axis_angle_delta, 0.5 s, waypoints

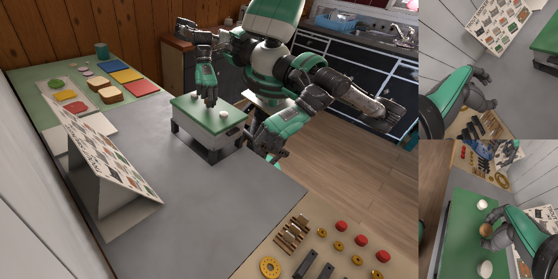R 459 71 198, 1 -2 -100, 33 94 -2, 41, tips 15 19 124, 24 75 126, 6 75 125, -10 40 64, -21 39 58. L 484 405 231, 0 0 -100, -97 26 0, 45, tips 15 -17 124, 24 -77 125, 6 -76 126, -10 -40 66, -21 -39 60. Base. Camera 905 668 638, -47 -60 -65, -82 57 7

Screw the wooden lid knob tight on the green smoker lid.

right position: 0.0 0.0 0.1; rotation: 0.01 0.02 1.00 62.9; thumb: 0.0 -0.1 0.0; index: 0.0 0.0 0.0; middle: 0.0 0.0 0.0; ring: 0.0 0.0 0.1; little: 0.0 0.0 0.2
left position: 0.0 0.0 0.0; gripper: 4.4; thumb: 0.0 0.0 0.0; index: 0.0 -0.1 0.0; middle: 0.0 0.0 0.0; ring: 0.0 0.0 0.0; little: 0.0 0.0 0.0
base: 0.0 0.0 0.0
